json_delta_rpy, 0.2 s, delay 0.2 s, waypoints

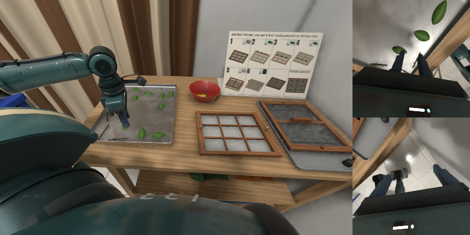R 418 -360 129, 0 0 -100, 0 -100 0, 110. L 291 377 68, 1 0 -100, -69 -72 -1, 34. Base. Head 32 44. Camera 99 43 408, 61 38 -70, 53 -85 0

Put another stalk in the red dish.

{"right": {"position": {"x": 0.3, "y": -0.5, "z": 0.4}}, "left": {"position": {"x": -43.1, "y": 17.3, "z": -17.8}, "rotation": {"roll": -0.4, "pitch": 1.3, "yaw": -6.7}}, "base": {"forward": 0.4, "left": 0.0, "turn_left": 0.0}, "head": {"pan": -0.2, "tilt": 0.0}}
